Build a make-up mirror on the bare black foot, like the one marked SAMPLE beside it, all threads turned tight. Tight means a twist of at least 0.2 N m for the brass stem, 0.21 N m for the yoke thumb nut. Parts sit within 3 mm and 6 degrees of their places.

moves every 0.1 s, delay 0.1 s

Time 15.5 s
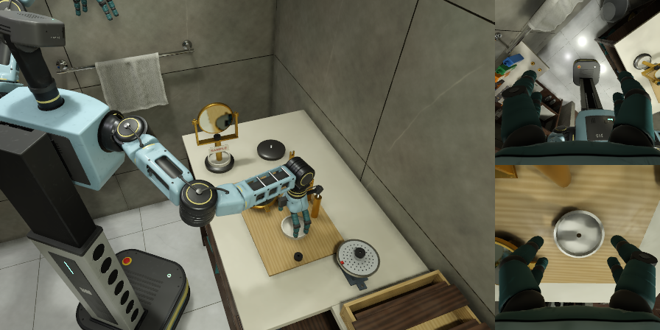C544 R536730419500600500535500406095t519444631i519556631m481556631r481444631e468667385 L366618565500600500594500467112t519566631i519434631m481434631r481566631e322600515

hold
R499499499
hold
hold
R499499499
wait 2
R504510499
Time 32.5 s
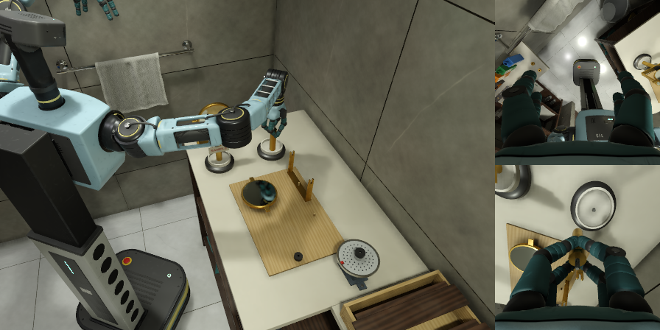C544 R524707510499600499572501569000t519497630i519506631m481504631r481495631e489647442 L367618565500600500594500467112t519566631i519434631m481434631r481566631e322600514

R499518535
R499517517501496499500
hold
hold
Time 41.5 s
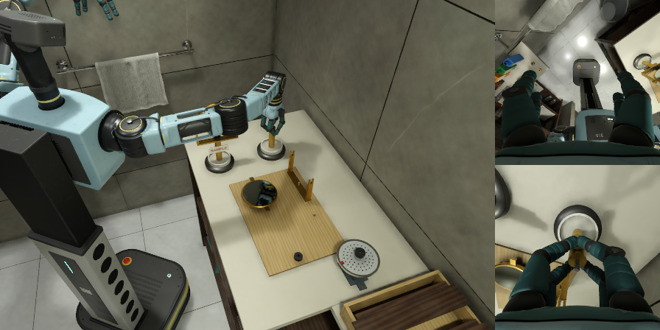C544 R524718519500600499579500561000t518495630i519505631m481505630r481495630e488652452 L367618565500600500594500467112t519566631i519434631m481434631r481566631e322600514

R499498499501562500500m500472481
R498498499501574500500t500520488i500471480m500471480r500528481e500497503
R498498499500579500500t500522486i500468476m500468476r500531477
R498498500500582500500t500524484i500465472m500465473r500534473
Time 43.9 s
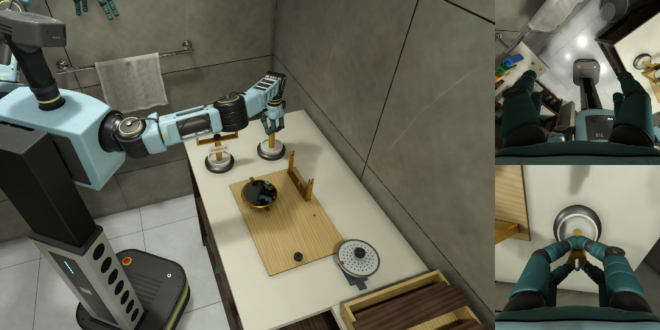C544 R524718519500600500470500595000t519496630i519505630m481505630r481496630e487648453 L367618565500600500594500467112t519566631i519434631m481434631r481566631e322600514

R499498499500534500500
hold
Rt500521487i500468476m500468477r500531477
Rt500518490i500473482m500473482r500526483
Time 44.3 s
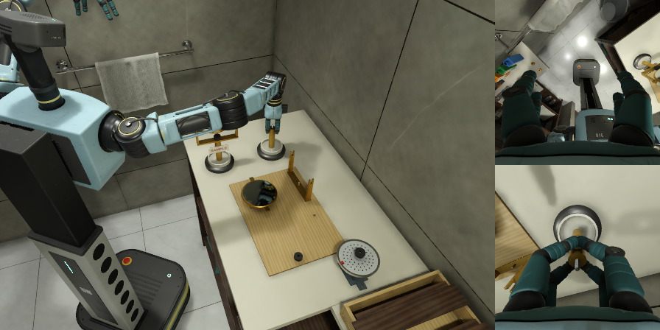C544 R524718519500600500509500600000t519496630i519505630m481505630r481495630e487647453 L366618565500600500594500467112t519566631i519434631m481434631r481566631e322600514

hold
R498499500500499500500t500517490
R498499499500494500500t500512493i500480488m500480488r500519488
R498499499500486500500t500501499i500495497m500495497r500504497
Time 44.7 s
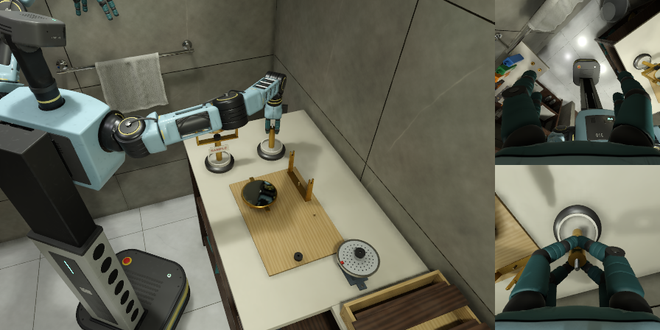C544 R524718519499600500508500600000t519495630i519505630m481505630r481495630e487647453 L366618565500600500594500467112t519566631i519434631m481434631r481566631e322600514

R498499499500466500500t500493501i500506501m500506501r500494501
R498499499500447500500t500493501i500507501m500507501r500493501
R498498499500432500500
R499498499500425499500i500504500
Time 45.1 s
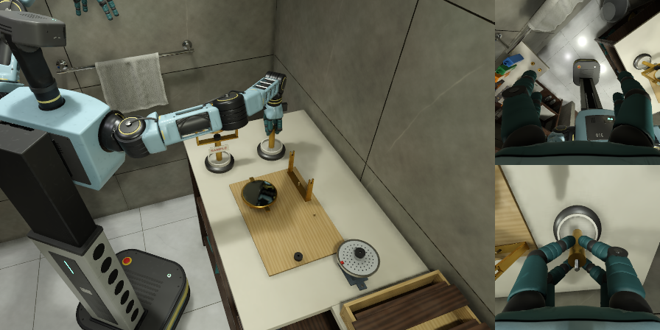C544 R524718519499600500463500593006t519488631i519511631m481511631r481489631e487648453 L366618565500600500594500467112t519566631i519434631m481434631r481566631e322600514

R499499499500422499500
R499499499500421500500
R498499499500421500500
R498499500500421500500
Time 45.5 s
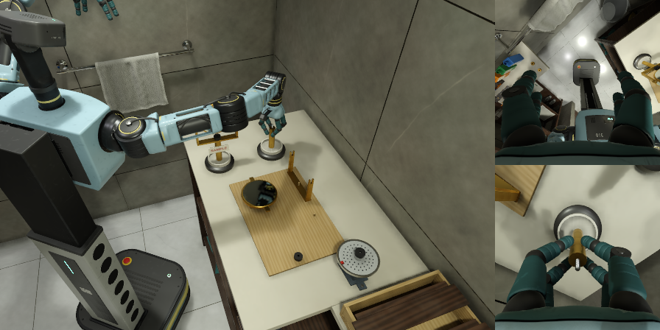C544 R525718519500600500403500524009t519488631i519513631m481512631r481488631e487649453 L366618565500600500594500467112t519566631i519434631m481434631r481566631e322600514

R498499499500421500500e499499502
R498499499500421500500
R499498499500421500500
R498499499500421500500
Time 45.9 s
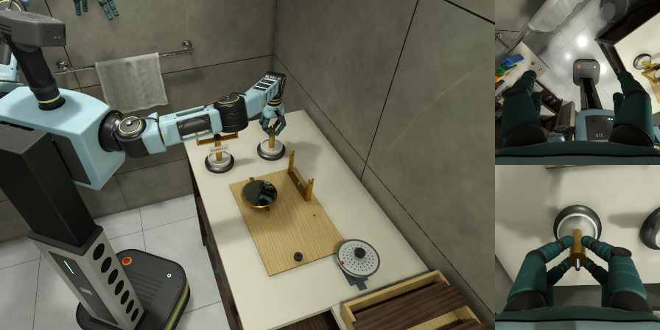C544 R524718519500600500412500452009t519488631i519513631m481512631r481487631e487649453 L366618565500600500594500467112t519566631i519434631m481434631r481566631e322600514

R499499499500421500500
R499499499501421500500
R499499499501421500500
R498499499501421500500
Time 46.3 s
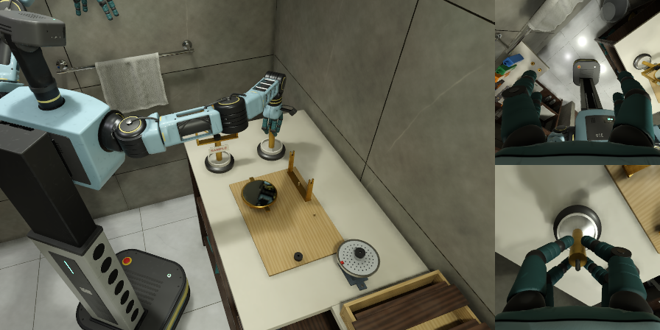C544 R525718519500600500478500402009t519488631i519513631m481512631r481487631e488650452 L366618565500600500594500467112t519566631i519434631m481434631r481566631e322600514

R498499499500421500500
R498498499500421500500
R499498500500421500500e498499504
R499499499500421500500
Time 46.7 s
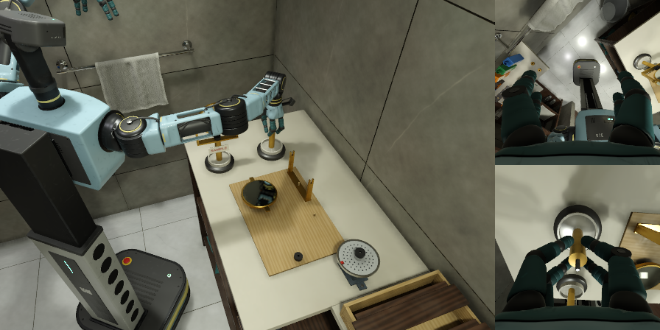C544 R524718519500600500567500426009t519488631i519513631m481512631r481487631e488651452 L366618565500600500594500467112t519566631i519434631m481434631r481566631e322600514

R499499499501421500500
R498499499501421500500
R498499499501421500500
R498499499500421500500
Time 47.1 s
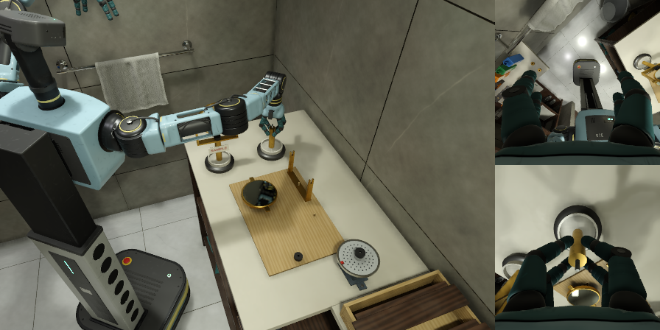C544 R524718519500600500600500502009t519488631i519513631m481512631r481487631e488651452 L366618565500600500594500467112t519566631i519434631m481434631r481566631e322600514

R499499499500421500500
R499499499500425500500
R499499499500445500500
R498499499500468500500
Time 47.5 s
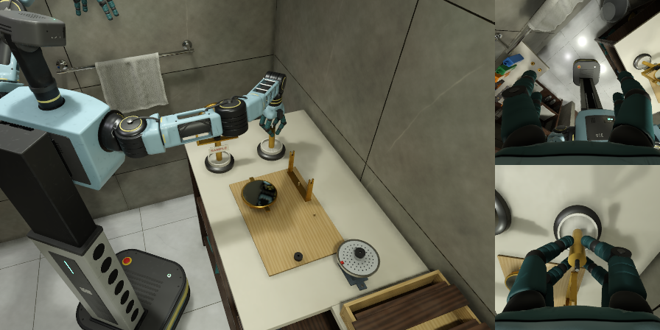C544 R524718519500600500573500569009t519488631i519513631m481512631r481487631e488652452 L366618565500600500594500467112t519566631i519434631m481434631r481566631e322600514

hold
hold
hold
hold
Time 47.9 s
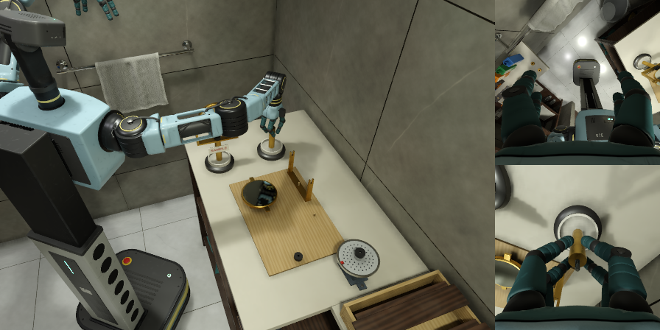C544 R524718519499600500568501574009t519488631i519513631m481512631r481487631e488652452 L366618565500600500594500467112t519566631i519434631m481434631r481566631e322600514

R499499500500502500500t500505500i500495500m500494500r500505500
R499499499500504500500
R499499499500505500500t500505500i500495500m500494500r500505500
R499498499500506499500t500505500i500495500m500495500r500506500
R498498499500507499500t500503499i500496498m500495498r500505498
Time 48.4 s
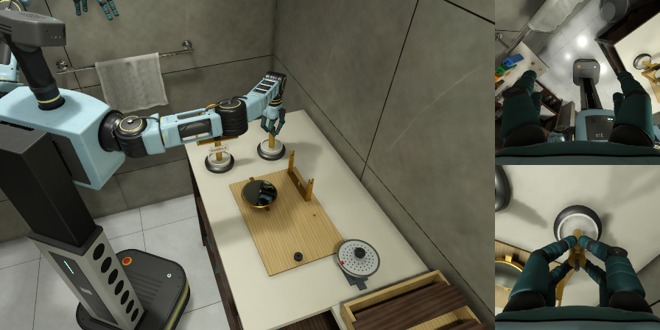C544 R525718519500600500572501570000t519493631i519507631m481507632r481493632e488652452 L367618565500600500594500467112t519566631i519434631m481434631r481566631e322600514

R498498499500510499500t500511495i500483492m500482491r500517491e499496503
R498499499500518500500t500517490i500475485m500473484r500526484
R498499499500529500500t500520489i500471482m500470480r500529481
R498499499500547500500
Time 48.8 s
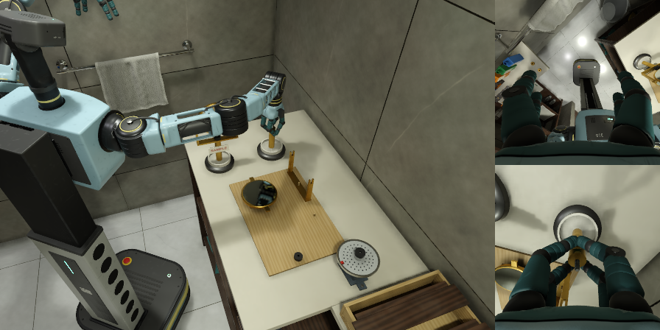C544 R525718519500600500585500553000t519495630i519505630m481505631r481495631e488651452 L367618565500600500594500467112t519566631i519434631m481434631r481566631e322600514

R498499499500562500500i500472482m500470480r500529481
R498499499500574500500t500520488i500470480m500468478r500531479
R498499499500579500500t499522486i500467476m500465474r500534475
R498499500500581499500t499525484i500464472m500463470r500536472
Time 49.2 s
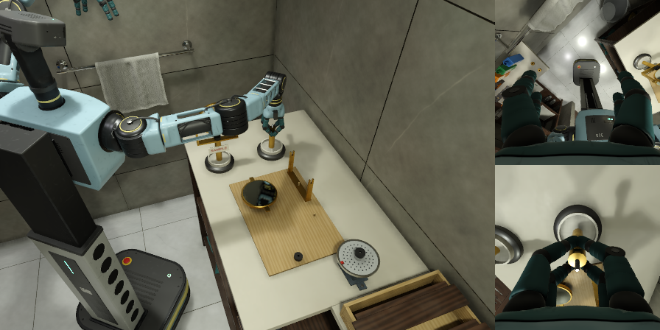C544 R524718519499600500600501490000t519496630i519505630m481505631r481495630e488651452 L367618565500600500594500467112t519566631i519434631m481434631r481566631e322600514

R499499500500582499500t500525483i500464471m500462469r500536471e498497502
R499498500500582499500t500525483
R498498499500582500500
R498498500500582500500
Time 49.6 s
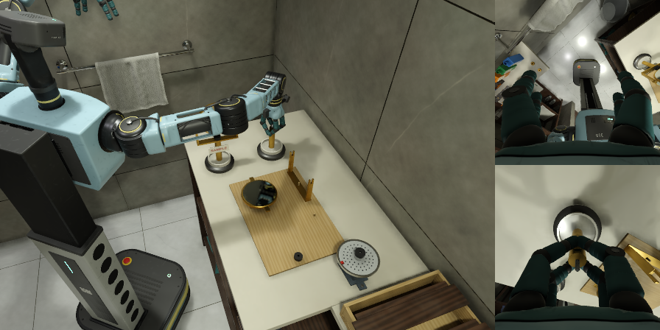C544 R524718519500600500556500417000t519496630i519505630m481505631r481495630e488651452 L366618565500600500594500467112t519566631i519434631m481434631r481566631e322600514

R499499500500582500500
R499499499500582499500
R498499499500582499500
R498499499500583499500e499496503
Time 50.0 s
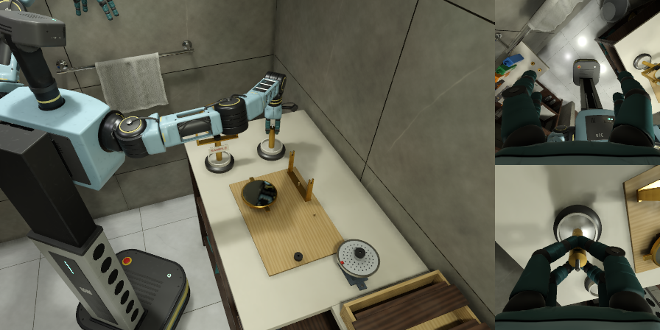C544 R524718519500600500472500404000t519496630i519505630m481505631r481495630e488650452 L366618565500600500594500467112t519566631i519434631m481434631r481566631e322600514

R499499500500583500500
R499498500500583500500
R498498499500582500500
R498499499500582500500
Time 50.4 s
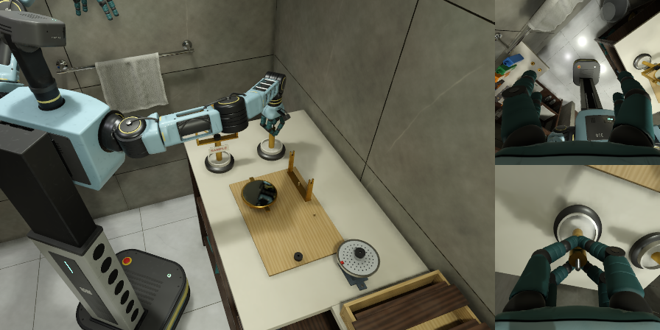C544 R525718519500600500408500462000t519496630i519505630m481505631r481495630e487649453 L366618565500600500594500467112t519566631i519434631m481434631r481566631e322600514

R498499499500582500500
R498499499500582500500
R498499499500582500500e499497506
R498499500500582500500
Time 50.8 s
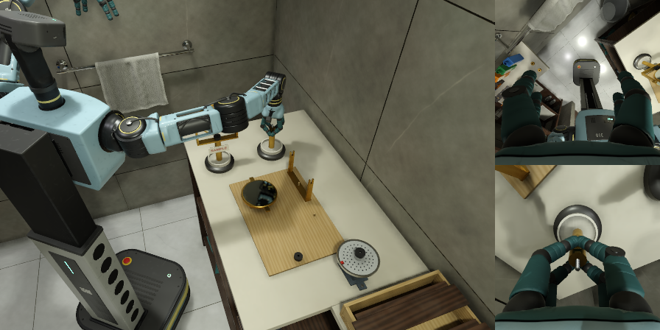C544 R524718519500600500412500547000t519496630i519505630m481505631r481495630e487649453 L367618565500600500594500467112t519566631i519434631m481434631r481566631e322600514

R498499500500582500500
R499498499500582500500
R499499499500578500500
R499499499500558500500
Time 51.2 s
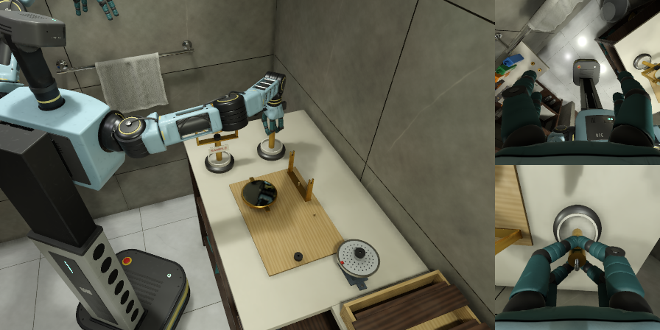C544 R524718519500600500479500598000t519496630i519505630m481505631r481495630e487648453 L366618565500600500594500467112t519566631i519434631m481434631r481566631e322600514

R498499499500534500500
hold
Rt500520488i500470479m500468477r500531478
Rt500518490i500473482m500471480r500527482
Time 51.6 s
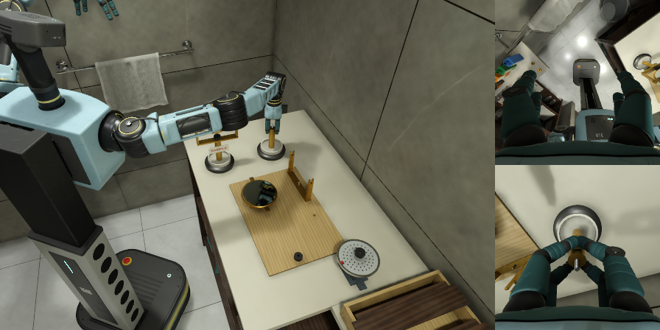C544 R524718519500600500509500600000t519496630i519505630m481505631r481495631e487648453 L367618565500600500594500467112t519566631i519434631m481434631r481566631e322600514

Ri500472481r500528481
R498498499500499500500m500470480
R498499499500494500500t499513492i500479487m500478486r500521487
R498499499500486500500t499501498i500495496m500494495r500505496
R498499499500466500500t500493500i500506500m500506499r500494500
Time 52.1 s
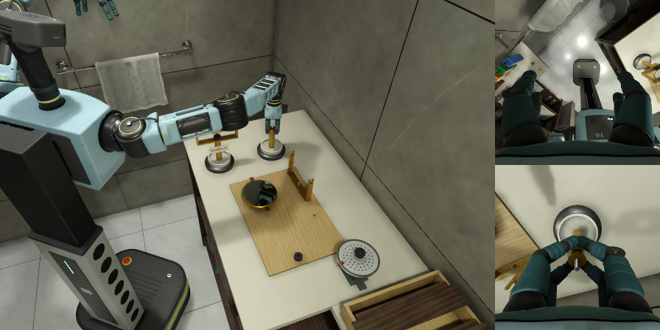C544 R524718519500600500504500600000t519495630i519506630m481505631r481495631e487648453 L367618565500600500594500467112t519566631i519434631m481434631r481566631e322600514

R498498499500447500500t500493501i500507501m500507500r500493501
R499498499500432500500r500494501e499501503
R499499499500425500500r500495501
R499499499501422500500r500498500
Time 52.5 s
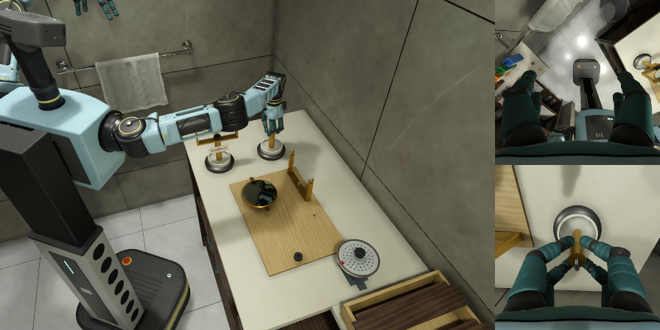C544 R524718519500600499436500577008t519488631i519512631m481512631r481488631e487649453 L366618565500600500594500467112t519566631i519434631m481434631r481566631e322600514

R499499499501421500500
R499499499501421500500
R498499499500421499500
R498499500500421499500e499500503
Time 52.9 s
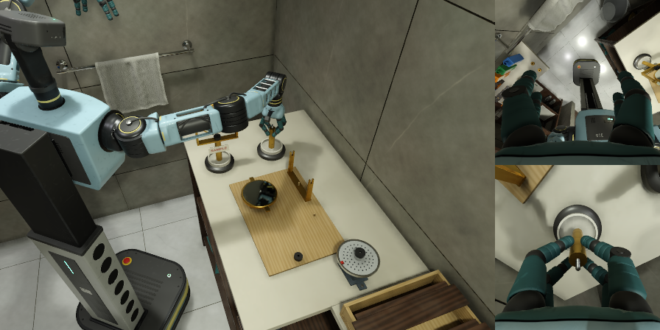C544 R525718519500600500400500503008t519488631i519512631m481512631r481487631e487650453 L367618565500600500594500467112t519566631i519434631m481434631r481566631e322600514

R498499499500421499500
R498498500500421500500
R498498499500421500500
R499499499500421500500
